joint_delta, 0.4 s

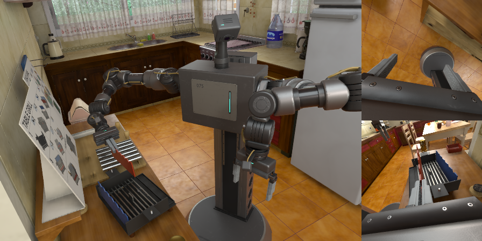R joints 53 88 -75 116 -12 34 -119, 442 -338 178, 35 88 -32, 93 -37 1, 4. L joints 122 45 -112 132 -73 14 -18, 421 279 205, 5 -4 -100, -23 -97 3, 110. Torso joints 684. Base. Camera 1051 471 785, -73 -52 -45, -55 83 -8

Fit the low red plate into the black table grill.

R547391543589384328552496 L500501500500500500500500 B500500500
